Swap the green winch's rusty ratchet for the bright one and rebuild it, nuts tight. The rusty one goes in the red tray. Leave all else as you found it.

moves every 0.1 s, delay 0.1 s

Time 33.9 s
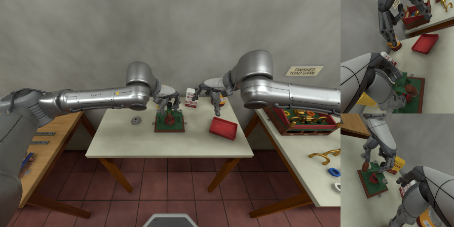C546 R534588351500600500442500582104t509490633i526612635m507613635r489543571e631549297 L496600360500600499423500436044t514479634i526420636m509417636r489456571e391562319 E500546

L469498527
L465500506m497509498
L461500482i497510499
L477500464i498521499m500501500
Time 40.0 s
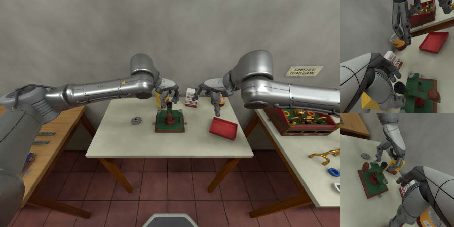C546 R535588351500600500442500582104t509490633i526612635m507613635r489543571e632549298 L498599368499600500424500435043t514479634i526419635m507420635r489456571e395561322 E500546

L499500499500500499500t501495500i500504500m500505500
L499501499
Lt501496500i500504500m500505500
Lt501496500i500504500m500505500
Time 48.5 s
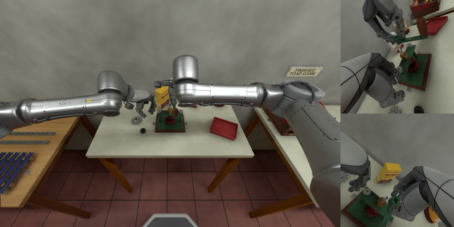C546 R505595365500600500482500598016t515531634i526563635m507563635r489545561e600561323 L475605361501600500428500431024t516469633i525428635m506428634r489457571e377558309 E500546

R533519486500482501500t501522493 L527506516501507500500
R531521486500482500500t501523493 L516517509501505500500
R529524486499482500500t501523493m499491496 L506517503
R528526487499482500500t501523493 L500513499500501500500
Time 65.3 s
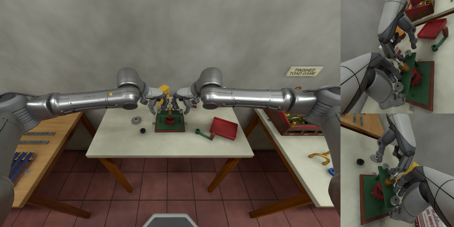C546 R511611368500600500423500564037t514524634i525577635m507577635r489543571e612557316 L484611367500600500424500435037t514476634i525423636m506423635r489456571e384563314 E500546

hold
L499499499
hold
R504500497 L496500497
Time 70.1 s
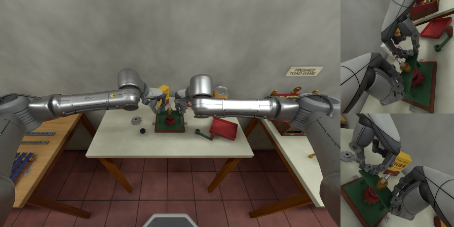C546 R511612368500600500465500594018t515531634i526567636m506563635r489543571e606565318 L484612368500600500435500424013t516466634i526437636m507435635r489456569e386567314 E500546

R500499499500471500500t501513497i499491498m500496498r500500497 L500499499501465500500t501483494i498511496m500507497r500500497
R501499499500464500500t501511498i499493499 L500499498501478500500t501481494i497512496m499508497r500500497
R500499499501465501500t501512497i499493498m500495498r500500497 Lt502481493r500499497
R500499499501478501500t501513496i499492497m500494497r500500497e504485500 L500499499500499501500t501484495i497511496m499507497r500499497
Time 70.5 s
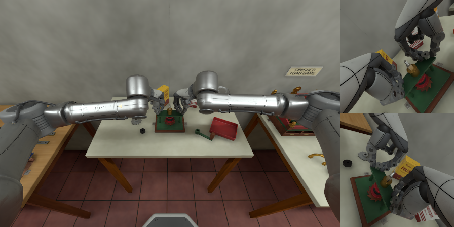C546 R511612368501600500429501571014t516534634i526565636m506563635r489544568e611559316 L484611368501600500469501405013t516465634i526437636m506435635r489456565e390572316 E500546

R500499499t501515495i499491497m500493497r500500497 Lt501487496i498510496m500505498r500499497
Rt501513496i499493497m500495497r500500497 Lt500488496r500499497
Rt501513496r500501497 Lt500487496
R500498499t501513496r500501497 L500498499t500487496r500499499
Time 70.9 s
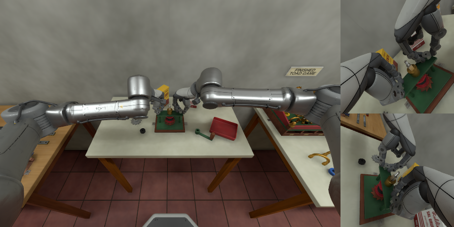C546 R511612368500600500421500561013t516534634i526564635m507563635r489544565e612557316 L484611368500600500469500405013t516465634i526437636m506435635r489455561e391572316 E500546

R500492499t501513496r500501497 L500493499t500487496i498509497
R501486499500501500500t501512496i498492498r500501498 L499486500t500487496
R507484501500506500500t501512496r500501498 L493479506500502500500t500486496
R515486504500512500500t501512497r500501499 L487476514500505500500t500487496
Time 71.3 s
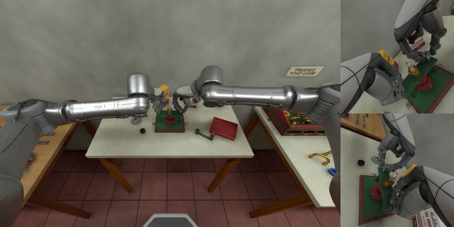C546 R512608368500600500422499563014t516534634i526565635m507563634r489545561e613554315 L484608368500600500469500405013t516466634i526437636m506435635r489454561e390568317 E500546

R523497508500515500500t501514496r500501499 L479483524500506500500t500485495i498510496m500506497
R528511510500516500500t501516496i498491497m499494498 L473494532500507500500t500483494i498511496m500507497
R525523509500516500500t501518494i498490496m499493497 L470506535500507500500t501481494i497512496m500508497e487493493
R519531507500516499500t501518494i498489496m500492497 L470513535500506499500t501481494e491498494
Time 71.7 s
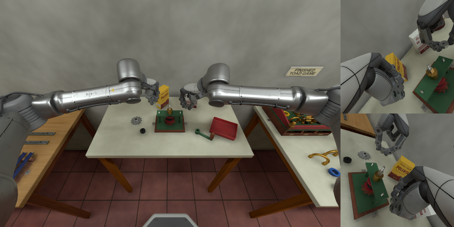C546 R522609372499600500438499578013t516534634i526564636m506563635r489546560e618558311 L474603380500600500460500408012t516465634i527438636m506436635r489454561e385563314 E500546

R513535504500516499500t501518494 L472521532501506499500t500481494e495505495
R508536502500516500500t501518494 L474528529501506500500t500481494e499509497
R504532500501516500500t501518494 L479536523501506500500t500481494e502513498
R502527499501514500500t501518494 L484540517501506500500t500481494
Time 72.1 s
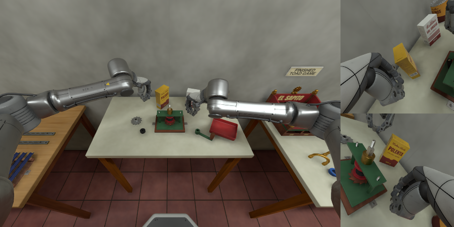C546 R527625374500600500459500591013t516534634i526564635m507563635r489546560e616570309 L462613394500600500451500413012t516465634i526437636m506436635r489454561e383565313 E500546

R501521499500509500500t501518494 L490540510501506500500t500481494
R500515499t501518494 L496536505501506500500t500481494
R499509498t501518494 L499527501t500481494
R500505498t501518494 L500516499t500481494
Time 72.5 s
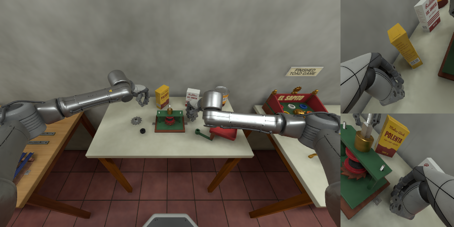C546 R528633374500600500469500595013t516534634i526564635m507563635r489546560e615577308 L459630398500600500444500417013t516465634i526437636m506436635r489454561e385572312 E500546

Rt501518494 L500509498500500500500t500481494
Rt501518494 L500505498t500481494m500507497
R500499500t502518494 Lt500481493
Rt502518494 L500500499t500481493
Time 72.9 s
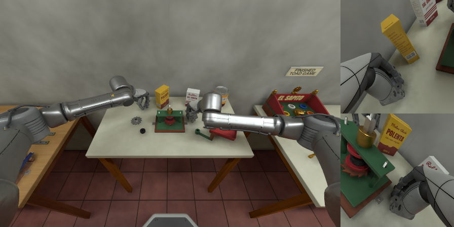C546 R528634374500600500469500595013t516534634i526564635m507563635r489546560e614577308 L459634398500600500444500417013t516465634i526437636m506436635r489454561e385574311 E500546

Rt502518494 Lt500481494
Rt502518494 Lt499481494
Rt501514496i498492497m499494498 Lt499486496i498510497m500506498
R500500499t500505499i499497499m500498499 L500499499t500495499i500503499m500502499
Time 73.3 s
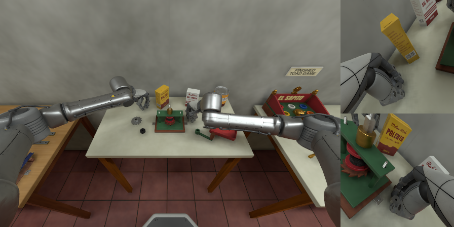C546 R528634374500600500469500595013t516534634i526564635m507563635r489546560e614577308 L459634398500600500444500417013t516465634i526437636m507436635r489454561e385574311 E500546

Rt500499500i500501500m500501500 Lt500500499i500499500m500499500
L501500499
Ri500501500m500501500 Lt500500499i499499500m500499500
Rt500500499i500501500m500501500 L500499499t500501500i500499500m500499500
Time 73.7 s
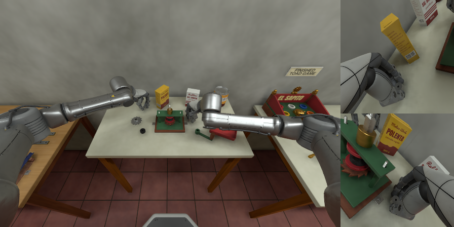C546 R528635374500600500469500595017t516532634i526566636m507564635r489546560e614577308 L459634398500600500444500417016t516467634i526436636m507434635r489454561e386574311 E500546

Rt500498500i500503500m500503500 Lt500502500i500497500m500497500
Rt499493500i500508500m500510500r500499503 Lt499507500i500491499m500492500r500501503
R500498499t498490500i499511500m500513500r500498506 Lt499507501i499488499m500490500r500501506
R500489499t498489500i499511500m500513500r500498508 L500494499i500492499m500494500r500501506
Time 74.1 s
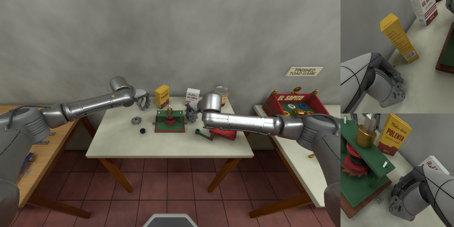C546 R528635374500600500469500595027t515528634i526571636m507571635r489546562e614577308 L459634398500600500444500417026t515471634i526430636m507429635r489455562e386574311 E500546

R500479499t498490500i500510500m500510500r500498507e501486505 L500490499t500501500i500497500m500499500r500501506
R498472498501504500500t499495500i500506500r500499505e499483508 L500487499t500499500i500501500m500501500r500501505
R493468497501507500500e494487510 L500488498
R486464496501508500500e487489514 L500492499t500499500
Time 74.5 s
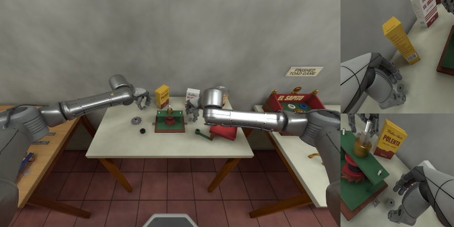C546 R527626374500600501472499596049t513518634i526583636m507583635r489543570e614571310 L459630398500600500444500417032t515474634i526425635m507425635r489456570e385572312 E500546

R477462494501508500500r500500501e480487519
R470465493501508500500e472490522
R465470492501508500500e466494523 Lr500500501
R461476490501508500500e459496524
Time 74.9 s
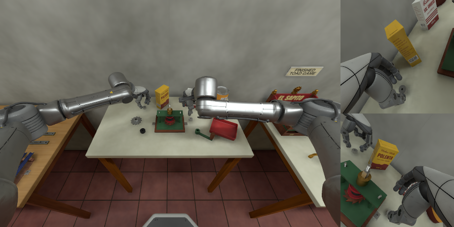C546 R517611372499600502484498599049t513518634i526583636m507583635r489543571e604567318 L459629398500600500444500417032t515473634i526425635m507425635r489456571e385571312 E500546

R460481490501508500500e458497522
R464491492501508500500
R471503493501508500500
R483516495
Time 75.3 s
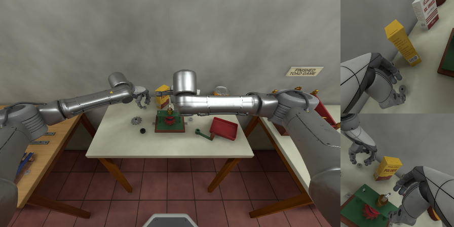C546 R500605369500600504497496600049t513518634i526583636m507583635r489543571e588568326 L459629398500600500444500417031t515473634i526425635m507425635r489456572e385571312 E500546

R495524497
R501523499500500500500
R502517499
R501509499
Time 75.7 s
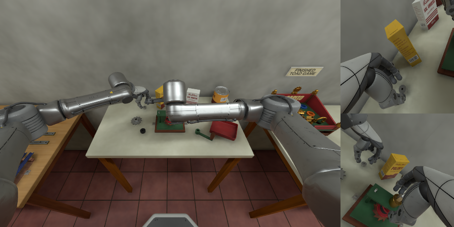C546 R498614368500600504500496600049t513518634i526583636m507583635r489543571e586574325 L459629398500600500444500417031t515473634i526425635m507425635r489456572e385571312 E500546

hold
hold
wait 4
L502499499
hold
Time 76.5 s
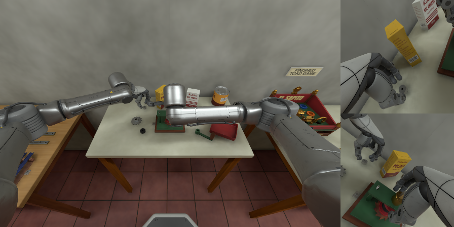C546 R498616368500600504499496600049t513518634i526583636m507583635r489543571e586574324 L459629398500600500444500417031t515473634i526425635m507425635r489456572e385571312 E500546

hold
L500498499
Rt500502500i500497500m500498500
Rt501505500i500494500m500495500
R501500499
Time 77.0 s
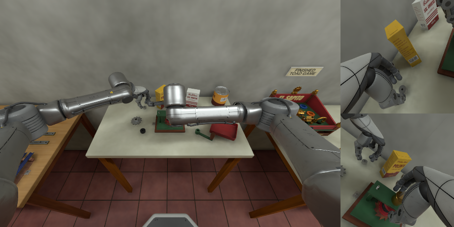C546 R498616368500600504499496600047t513519634i526582636m507582635r489543571e586574324 L459629398500600500444500417031t515473634i526425635m507425635r489456572e385571312 E500546

Rt501504500i500494500m500495500
Rt501504500i500494500m500495500
Ri500497500m500495500
Rt500499500i500500499m500495500
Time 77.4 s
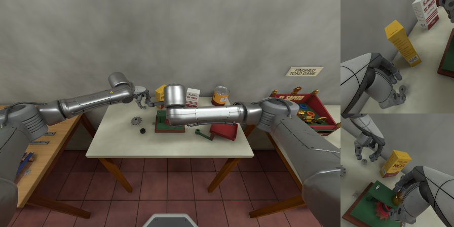C546 R498616368500600504499496600037t514523634i526575636m507576635r489543571e586575324 L459629398500600500444500417031t515473634i526425635m507425635r489456572e385571312 E500546

Rt500505499i499495499m500498499
Rt501514497i499491498m499495498r500500497
Rt502522495i499487497m499491496
Rt502523494m499490496r500500497
Rt502523495i498487497m500489497r500500497
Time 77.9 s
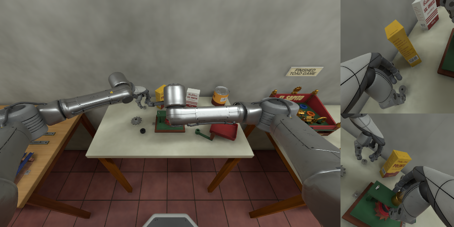C546 R498616368500600504499496600034t514524634i526574635m507575635r489543569e586575324 L459629398500600500444500417031t515473634i526425635m507425635r489456572e385571312 E500546

Rt502522495r500500497
Rt501522495r500500497
Rt501522494m499489496r500501497
Rt501522494r500501497
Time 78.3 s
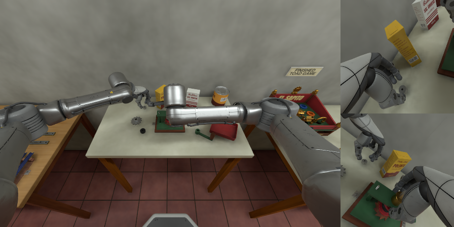C546 R498616368500600504499496600034t514525634i525574636m507575635r489543565e586575324 L459629398500600500444500417031t515473634i526425635m507425635r489456572e385571312 E500546

Rt501522494r500501497
Rt501522494r500501497 L501497499t500502500i500498500m500498500
R500493499t501522494e500494502 L501488498t499505500i500495500m500494500
R500486499t501522494r500501499e501491503 L501475498t499509500i500491500m500491500
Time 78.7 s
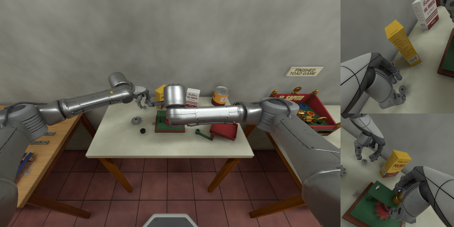C546 R498616368500600504499496600034t514525634i525574636m506574635r489545561e586574325 L459629398500600500444500417033t515474634i526424635m507424635r489456572e385570312 E500546

R501475499t501522494r500502499e500485505 L503461497t498510500i500490500m500490500
R501466498t501522494 L505452495t499507500
R501458498t501522494m500490496 L510448492
R502458498500499500500t501522494 L514450488e502474507
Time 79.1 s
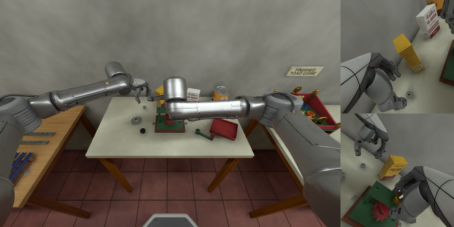C546 R498605368500600504499496600034t514525634i525574636m506574635r489547560e586567327 L461611397500600500444500417054t513484634i526414635m507414635r489456572e383561313 E500546

R508469496500492500500t501522494 L520455483e504477507
R515483493501485500500t500522494 L527462478e507481508
R525498489500482500500t500522494 L534475473
R531510487500482500500t500522494 L539488469
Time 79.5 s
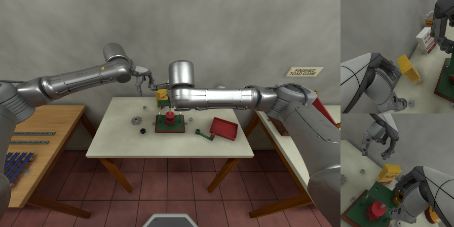C546 R502595366499600505484495599033t514524634i525574636m507574635r489547560e596562324 L470594389500600500444501417055t513485634i526414635m507413635r489456572e385553316 E500546

R531518486500482500500t500522494 L541502468
R530521486500482500500t500522494 L540512469
R529522487500482500500t500522494 L537521471500501500500
R528523487499482500500t500522494e538501470 L534527472
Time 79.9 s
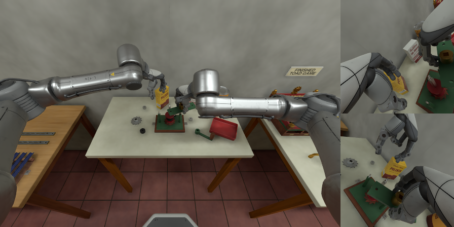C546 R515604361499600504459495591034t514524634i525574636m507574635r489547560e614565312 L487596376500600500444500417055t513485634i526414635m507413635r489456572e392558320 E500546

R527524488499482500500t500522494e534498471 L528529476
R526525488500481500500t500522494e530498472 L521530482
R525525488500481501500t500522494e525497474 L511529490
R523525489499482501500t500522494e521494478 L502526496
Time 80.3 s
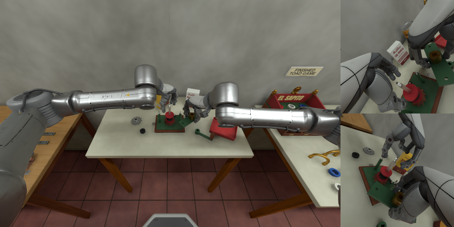C546 R526615356498600504435496576034t514524634i525574636m507574635r489547560e628565299 L498609368500600500443500418055t513485634i526414635m507413635r489456572e398568321 E500546

R518524492500482500500t500522494e513492486 L499520499
R512522494500483500500t500522494e507493493 L498514499
R506516496500490500500t499522494e501497499 L498507499
R502512498t499522494e498504501 L499503499
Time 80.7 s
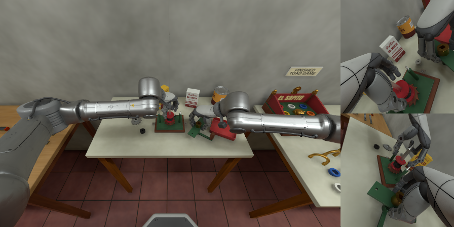C546 R533626353496600503418495557034t514524634i525574636m507574635r489547560e632563295 L498617367500600500443500418055t513485634i526414635m507413635r489456572e398573320 E500546

R499507499t499522494e497505502
R499503499t499522494
R499500499t499522494
Rt499522494
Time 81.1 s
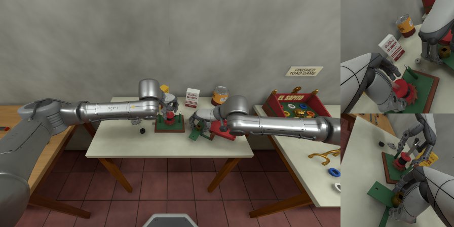C546 R534630353496600503417495556034t514524634i525574636m507574635r489547560e632564294 L498618367500600500443500418055t513485634i526414635m507413635r489456572e398573319 E500546

Rt499522494
Rt499522494
Rt499522494
Rt499522494
Rt499522494 L498498499
Rt499522494
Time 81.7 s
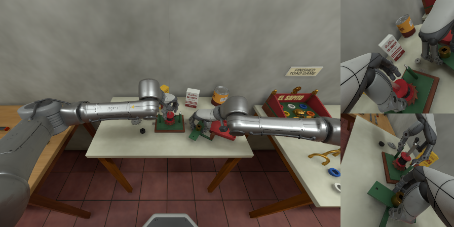C546 R534630353496600503417496556034t514524634i525574636m507574635r489547560e632564295 L498618368500600500443500418055t513485634i526414635m507413635r489456572e398573320 E500546

Rt498522494
Rt498522494
Rt498522494
Rt498522494
R499500499t499511498i500494499m500495499 L499500499t501496500i500504500m500503500
Rt500501500i500499500m500499500 L500502499t501494500i500505500m500505500
R500500499t500499500i500501500m500501500 L500502499i500505500m500505500
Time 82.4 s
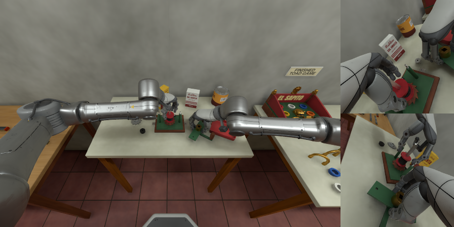C546 R534630353496600503417495556035t514523634i526574636m507575635r489547560e632565295 L498618368500600500443500418049t513482634i526417635m507416635r489456572e398573320 E500546

Lt501496500i500505500m500505500
Ri500501500m500501500 Lt501496500i500505500m500505500
Rt500499500i500501500m500501500 Lt500501500i500505500m500505500
Rt499496500i500505500m500505500r500500501 Lt500499500i500501500m500501500
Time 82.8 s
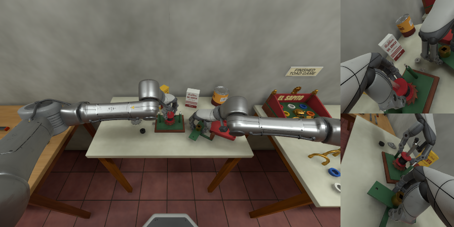C546 R534630353496600503417495556038t514522634i526576636m507576635r489547560e632565295 L498618368500600500443500418042t514480634i526422636m507421636r489456572e398573320 E500546

Rt499493500i500509500m500508500r500498505 Lt501490498i500503499m500503499r500500498
R499494499t499495500i500507500m500506500r500499505 Lt502480496i499507498m500507497r500500497
R499485499t500499500r500499506 Lt502476494i499510497m500510496r500500497
R499477499r500499506 Lt502478495r500500497
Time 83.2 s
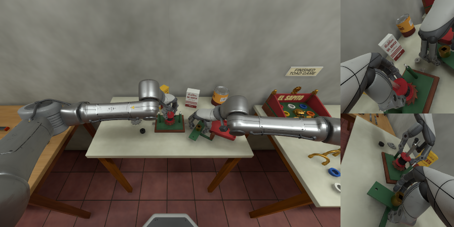C546 R534628353496600503417495556051t513516634i526584636m507583635r489546565e632563295 L498619368500600500443500418039t514477634i526422635m507421635r489456569e398573319 E500546

R499474499 Lt502477495i499511498m500511497r500500497
R499479498t500501500i500499499r500498504 Lt502477495r500500497
R500489499r500499502 Lt502477494r500500497
R500497499 Lt502478495r500499497
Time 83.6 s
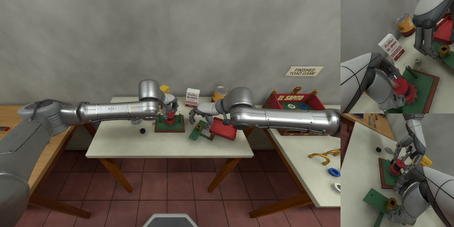C546 R534620353496600503418495556049t513518634i526583635m507583635r489543571e633558295 L498618368500600500443500418039t514477634i526422635m507421635r489456565e398573320 E500546

Lt502478495i498512498r500499497
Lt502478495r500499497
Lt502478495
Lt502477494r500499498
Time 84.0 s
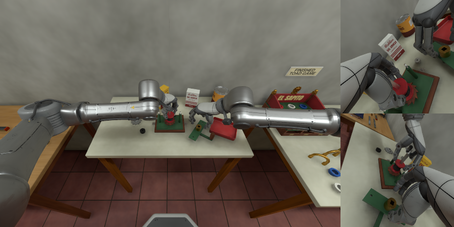C546 R534620353496600503418496556049t513518634i526583635m507583635r489543571e633558295 L498618368500600500443500418039t514477634i526423636m507421635r489455561e398573319 E500546

R498499499 Lt502477494
Lt502477494r499499499
Lt502477494
Lt502477494
Lt502477494
Rt500502500i500499500m500498500 L499498499t502478494
Rt500501500i500500501m500499500 L499492499t502478494
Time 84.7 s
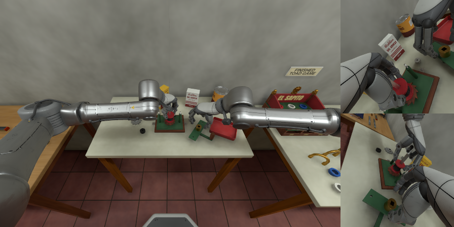C546 R533620353496600503418496556049t513518634i526583635m507583635r489543571e633558295 L498618368500600500443500418039t514477634i526422636m507421635r488454560e398573319 E500546

Rt500507499i500497500m500497499r500500499 L500485500t502478494
Rt500501500i500499500m500499500r499500500 L500474500t502478495
R498498499t500501500i500499500r500500501 L499465499t502477494
R493490502497503502500t500508499i500495499m500495499r500500499 L499459499t502477494
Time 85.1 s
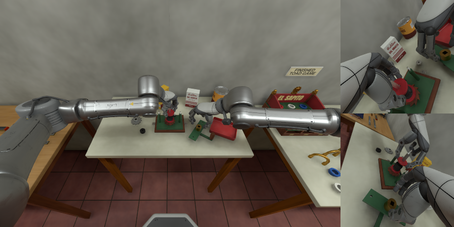C546 R533620353496600503418496556043t514522634i526581635m507581635r489543571e633558295 L498611368500600500443500418039t514477634i526423636m507421635r488454560e398568321 E500546

R486480506494506504500t500501500i500499500m500499500r501500500 L498458498t502477494e500470507
R477470511493507505500t500504500i500498500m500498500 L491461495t502477494
R470464513493508505500t499496501i500501501m500501501r500500501 L481471492t502477494
R466462514494508505500 L469493487t502477495
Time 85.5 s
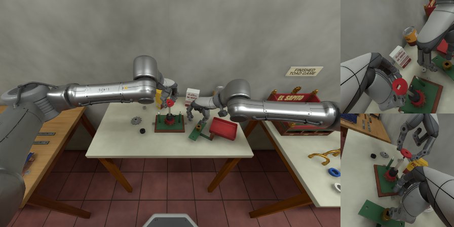C546 R526611356490599495423496564038t514525634i526579635m507579635r490543571e627554303 L495595367500600500443500418039t514477634i526423636m507421635r488454560e393557321 E500546

R464464515494508505500m500501500 L460514484t502477495
R461469517494507505500t500499500e471490528 L459526483t502477495
R459477518494507506500 L461532484t502477494
R462498517493508506500 L465536485499501501500t502477494
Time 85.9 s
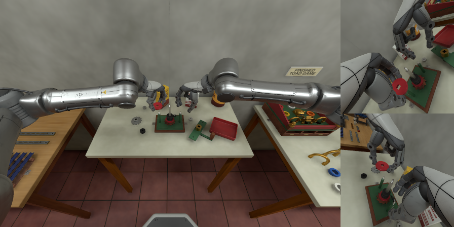C546 R510596363482597486431497572041t514522634i526579636m507580635r489543571e615550314 L480601360500600501443501418039t514477634i526423636m507421635r488454560e379562310 E500546

R468519514493508505500 L468538486t502477494
R481534509494508505500 L472540487t502477494
R493539504495507505500 L475540488t502477494
R500534500497505504500 L484534491t502477494e489515481
